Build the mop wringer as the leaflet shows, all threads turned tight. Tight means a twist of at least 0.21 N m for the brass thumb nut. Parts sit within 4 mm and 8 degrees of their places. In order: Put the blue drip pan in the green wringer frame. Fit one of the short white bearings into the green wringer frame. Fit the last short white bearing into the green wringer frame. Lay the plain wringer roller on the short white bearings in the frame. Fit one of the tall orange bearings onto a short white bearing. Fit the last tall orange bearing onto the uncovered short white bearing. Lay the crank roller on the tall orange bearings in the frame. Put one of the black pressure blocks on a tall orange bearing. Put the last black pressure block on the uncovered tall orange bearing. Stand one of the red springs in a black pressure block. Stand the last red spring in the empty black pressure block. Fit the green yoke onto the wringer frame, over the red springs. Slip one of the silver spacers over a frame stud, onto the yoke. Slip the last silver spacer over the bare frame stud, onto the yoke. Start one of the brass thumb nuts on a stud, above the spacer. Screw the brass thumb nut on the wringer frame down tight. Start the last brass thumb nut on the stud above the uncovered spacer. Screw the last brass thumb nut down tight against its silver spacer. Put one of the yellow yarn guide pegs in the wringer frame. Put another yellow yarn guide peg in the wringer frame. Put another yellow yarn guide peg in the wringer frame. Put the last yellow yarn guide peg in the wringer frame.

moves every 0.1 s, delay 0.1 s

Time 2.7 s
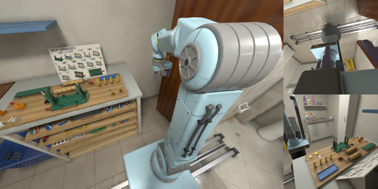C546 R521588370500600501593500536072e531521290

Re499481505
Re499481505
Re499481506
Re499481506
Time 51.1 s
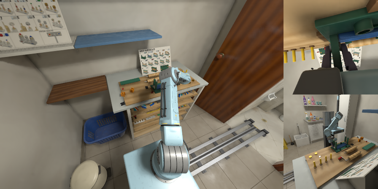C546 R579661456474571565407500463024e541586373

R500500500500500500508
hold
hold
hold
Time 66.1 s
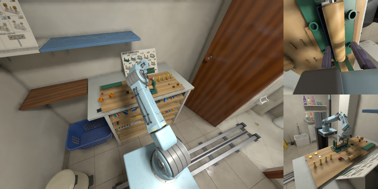C546 R503652434506598484536483409047e492584363

R498457500500499501500
R489462498500498501500
R478471495501495500500
R462481491502490501500e480490486
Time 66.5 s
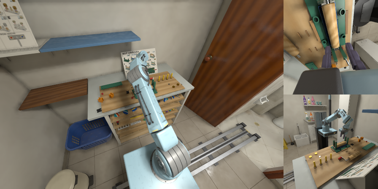C546 R501634433506599484538483409035e495576361

R451490489502486501500
R446497488503483501500
R445501488503482502500
R446503487503483503500
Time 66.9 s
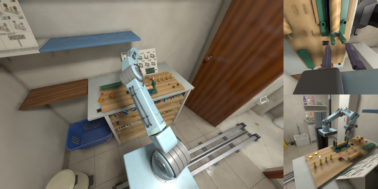C546 R482629429507599489555487418035e485573353

R446504488503483503500
R446503488503483502500
R446503488502483502500
R445505488502483503500
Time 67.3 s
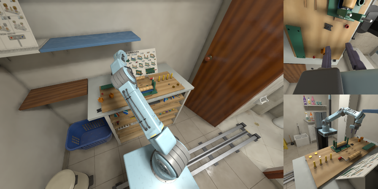C546 R459630423506600495575493434035e476573347

R446506488502483503500
R447509488502483503500
R449515488502484503500
R462523492501490503500
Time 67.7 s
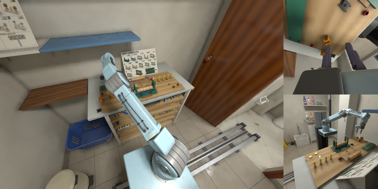C546 R435633417502600499590497456035e469579345

R475531494500495502500
R488537498
R496537499e491515498
R501530500
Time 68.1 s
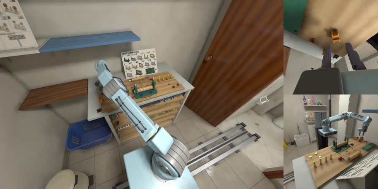C546 R423645414500600500594500465035e464588345

R501522500
R500512500
hold
hold
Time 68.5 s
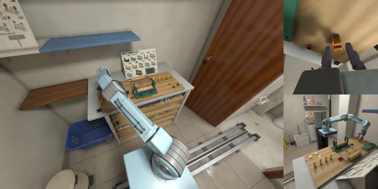C546 R423656414500600500594500465035e462591344

hold
R500509498
R501518497500499499500
R502520497
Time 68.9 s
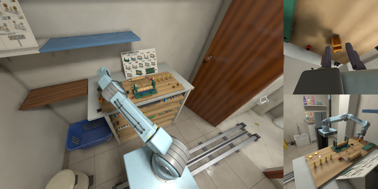C546 R423658414500600500594500465035e462592344

R503515498
R502508499
hold
hold
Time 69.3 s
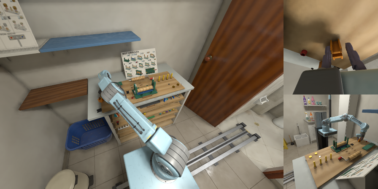C546 R424664413501600500594499466035e461593343

R500499500501500501465
hold
R500500500500500500500
hold
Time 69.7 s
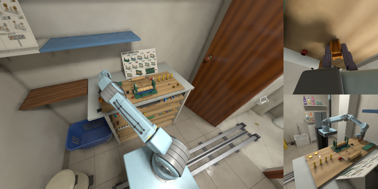C546 R424663413500600501594501466025e461592343

hold
hold
R500487500
R500473500
R500462500
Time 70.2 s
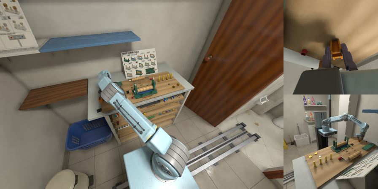C546 R424662413500600500594500466024e461592343

R500458500
R501457500
R503456501500498500500
R515456502500493500500
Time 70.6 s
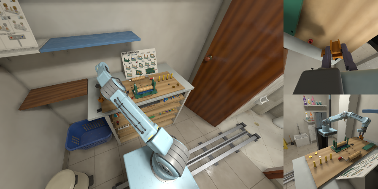C546 R424644413500600500594500466024e464585342

R529458503499488500500
R539462504499484500500
R544468506500482500500
R547471506500481500500e522469495
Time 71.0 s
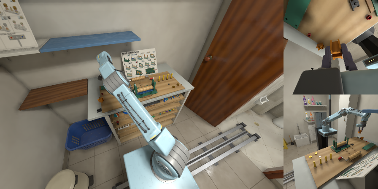C546 R435626415500600500598500481024e471572342

R549472506500480500500
R548474506500480499500
R550474506500481499500
R550478506499481500500
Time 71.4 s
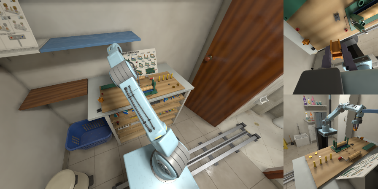C546 R456614418500600501599500511024e482559340

R548483506499483500500
R540497505500488500500
R528513503500493500500
R515527502
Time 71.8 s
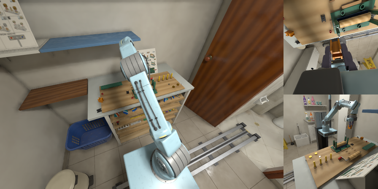C546 R475607420500600500594500534024e493552341

R505535501
R500538499
R499538499
R500531500
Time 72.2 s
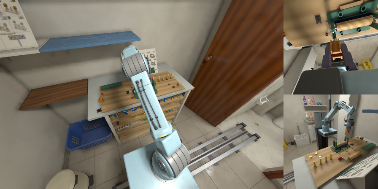C546 R480621421500600500593500537024e493553342

R500523500
R500511500e495504501
R500503500
hold
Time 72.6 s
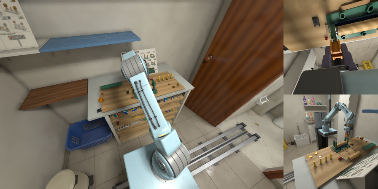C546 R480632421500600500593500537024e491556344

hold
R500500500
R499502500
R499504500
R499505500
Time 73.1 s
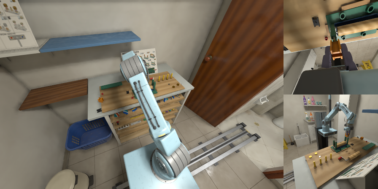C546 R480632421500600500593500537024e491556344

R500505500
R500505500
R500505500
R500505500
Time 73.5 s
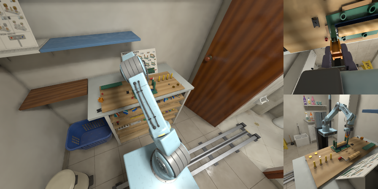C546 R479634421500600500593500537024e491557345

hold
hold
hold
R500510500
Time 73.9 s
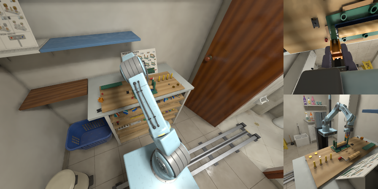C546 R479636421500600500593500537024e491558345

R500521500
R500528500
R501528499
R500524500
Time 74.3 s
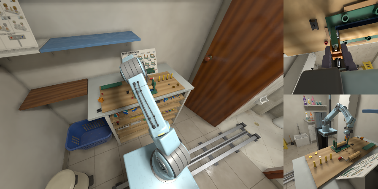C546 R479641421500600500593500537024e490560347

R500520500
R500512499
hold
hold
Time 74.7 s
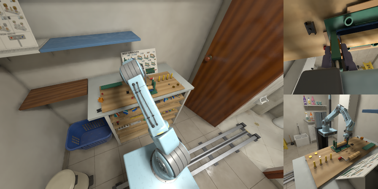C546 R479652421500600500593500537024e489563349

R500500500500500500500
hold
hold
R500500500500500500510
R500500500500500500508
